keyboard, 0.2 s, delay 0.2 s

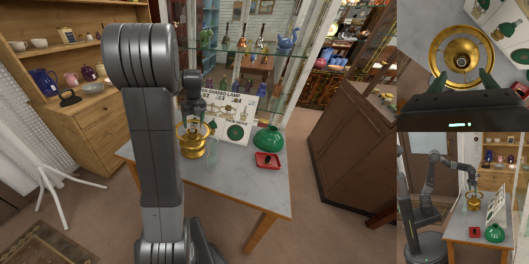R -24 433 613, -2 100 8, 90 -2 43, 78. Camera 644, 0 62 78, 100 0 0

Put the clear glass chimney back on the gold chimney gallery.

> d24 r11 s44 i12 e7 j3
